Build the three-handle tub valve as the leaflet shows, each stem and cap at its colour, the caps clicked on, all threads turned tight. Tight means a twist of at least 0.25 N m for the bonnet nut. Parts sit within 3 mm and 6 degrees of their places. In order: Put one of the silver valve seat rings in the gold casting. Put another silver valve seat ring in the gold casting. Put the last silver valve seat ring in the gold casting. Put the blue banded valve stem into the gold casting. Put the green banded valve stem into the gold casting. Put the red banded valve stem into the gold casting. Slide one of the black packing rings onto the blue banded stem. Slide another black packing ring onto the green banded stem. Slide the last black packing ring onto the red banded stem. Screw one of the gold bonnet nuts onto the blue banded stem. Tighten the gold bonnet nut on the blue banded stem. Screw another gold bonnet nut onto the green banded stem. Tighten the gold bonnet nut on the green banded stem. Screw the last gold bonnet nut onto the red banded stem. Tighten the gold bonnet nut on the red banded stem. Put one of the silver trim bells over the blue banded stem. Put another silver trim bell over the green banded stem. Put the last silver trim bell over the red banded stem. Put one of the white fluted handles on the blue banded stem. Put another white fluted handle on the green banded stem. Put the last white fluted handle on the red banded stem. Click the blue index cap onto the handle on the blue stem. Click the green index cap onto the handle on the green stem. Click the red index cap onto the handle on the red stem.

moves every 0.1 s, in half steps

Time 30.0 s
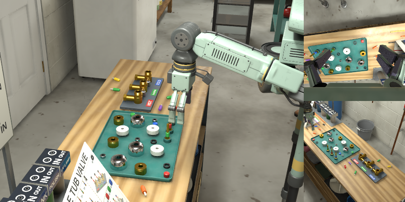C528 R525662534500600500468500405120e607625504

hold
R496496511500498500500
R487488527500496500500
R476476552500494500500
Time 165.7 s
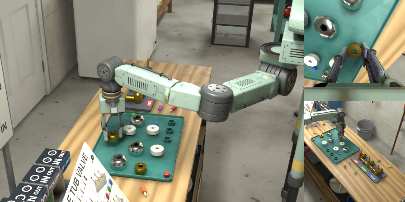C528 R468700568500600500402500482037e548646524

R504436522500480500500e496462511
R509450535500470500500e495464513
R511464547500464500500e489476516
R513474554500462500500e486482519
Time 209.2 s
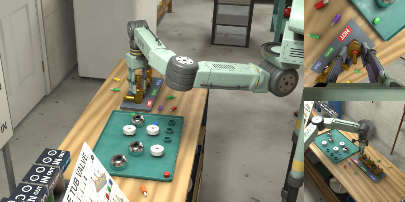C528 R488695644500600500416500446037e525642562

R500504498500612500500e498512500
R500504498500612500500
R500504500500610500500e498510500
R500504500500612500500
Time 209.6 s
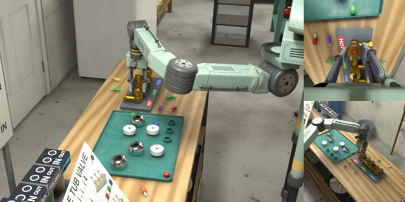C528 R488695644500600500405500532037e525644562

R500504500500612500500e500510498
R500504500500612500500
R500504500500612500500e500510498
R500504500500612500500
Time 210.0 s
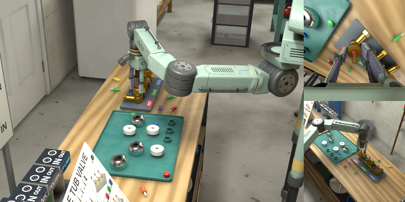C528 R488695644500600500448500585037e524646562

R500504500500614500500e500512498
R500504500500610500500
R500504500500612500500e498506502
R500504500500612500500
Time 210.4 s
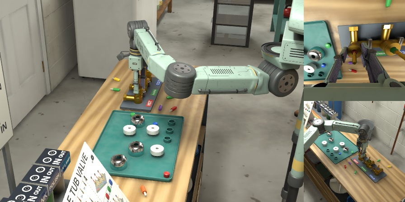C528 R488695644500600500535500594037e524648563

R500504500500608500500e501506496
R502504500500592500500
R502504500500570500510
R502504500500540500500
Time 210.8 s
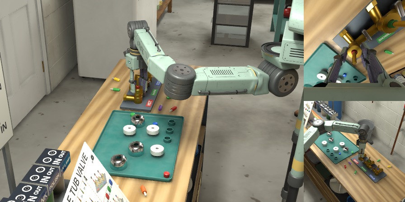C528 R488695644500600500581500558039e524649563

hold
hold
hold
hold
R498500500500456500500e502492498
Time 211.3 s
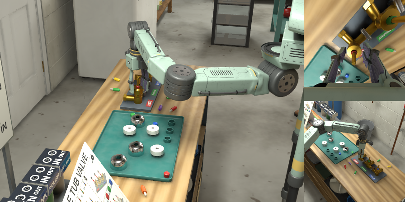C528 R488695644500600500583500556047e524650563

R500500500500412500500
R500500500500394500500e502492498
R500500500500392500500
R500498500500390500500e500490502
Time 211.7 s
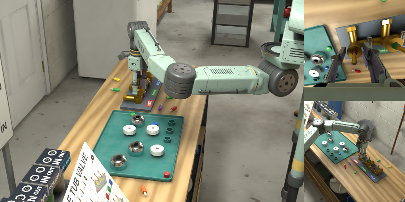C528 R488695644500600500528500596047e524648562

R500498500500392500500
R500500500500392500500e503488495
R500500500500392500500
R500500500500390500500e502492498
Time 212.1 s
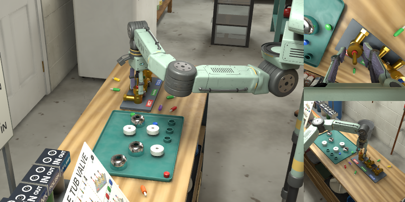C528 R488695644500600500460500592047e524646562

R500500500500390500500
R500500500500390500500e502488500
R500500500500392500500
R500498500500390500500e502486500
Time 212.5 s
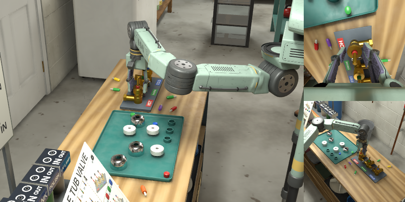C528 R488695644500600500403500526047e525645562

R500500500500392500500
R500500500500392500500e502486500
R500500500500390500500
R500498500500388500500e504482499
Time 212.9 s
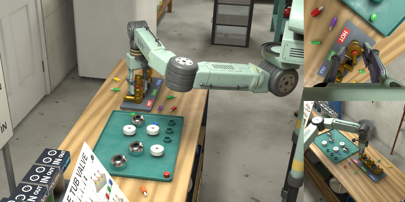C528 R488695644500600500409500459047e525642562

R500500500500390500500
R500500500500392500500e504482499
R500500500500390500500
R500500500500390500500
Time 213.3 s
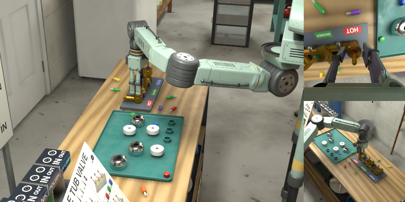C528 R488695644500600500466500406047e526639562

R500500500500390500500e504484499
R500500500500392500500
R500498500500392502500e504478501
R500500500500392500500
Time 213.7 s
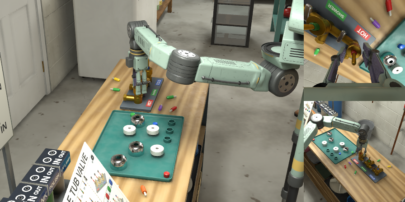C528 R488695644500600500552500415047e527635562

R500500500500392500500e506478501
R500500500500390500500
R500500500500392500500e507476503
R500498500500412500500
